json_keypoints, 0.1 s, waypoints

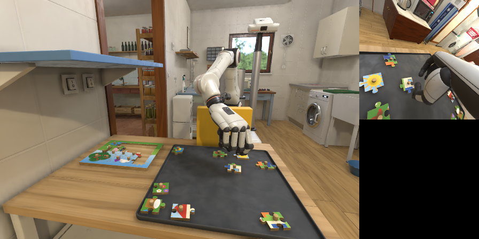R 666 -48 76, 5 2 -100, 73 68 5, 10, tips 25 44 154, 25 89 156, 9 61 105, -14 57 94, -30 56 84. Base. Camera 1303 -128 377, -95 -18 -26, -19 98 -1
{"arm": {"points": [660.4, -50.3, 195.6, 654.8, -58.4, 75.0, 676.9, -37.9, 76.4], "thumb": [24.7, 43.9, 154.5], "index": [25.1, 89.4, 156.3], "middle": [8.8, 61.4, 105.1], "ring": [-14.2, 57.2, 93.7], "little": [-30.0, 55.7, 84.2]}, "base": [0.0, 0.0, 0.000]}

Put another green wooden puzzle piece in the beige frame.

{"arm": {"points": [643.4, 52.9, 175.9, 641.2, 44.6, 55.3, 648.4, 74.2, 57.0], "thumb": [24.7, 43.5, 154.2], "index": [25.4, 88.7, 156.6], "middle": [8.7, 61.5, 105.4], "ring": [-14.3, 57.6, 93.2], "little": [-29.5, 55.8, 84.4]}, "base": [0.1, 0.7, 0.000]}
